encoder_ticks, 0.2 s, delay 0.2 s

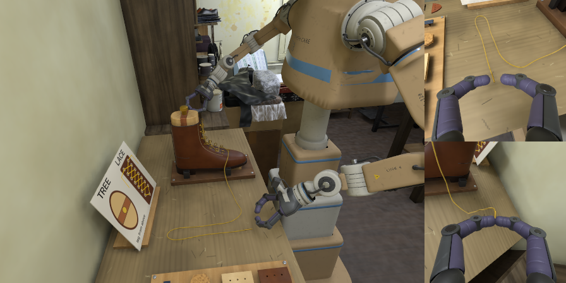R joints 37 57 -66 97 -13 -7 117, 490 -240 180, 64 54 -55, 77 -45 46, 0, tips 0 -7 130, 0 7 131. L joints -22 51 -44 107 26 -18 128, 304 315 58, 76 -17 -62, -22 -98 0, 15, tips 0 16 131, 0 -15 130. Torso joints 667. Base. Camera 447 828 642, -4 -86 -51, -100 8 -5
2465,2691,1297,3148,1896,1973,3374,0,0,-7,130,0,7,131,1803,2627,1543,3261,2342,1843,3503,15,0,16,131,0,-15,130,667,0,0,2048

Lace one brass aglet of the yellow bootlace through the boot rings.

2436,2539,1287,2921,1858,2023,3549,0,0,4,122,0,-12,117,1812,2611,1541,3212,2331,1873,3511,15,0,17,131,0,-15,130,668,0,0,2048
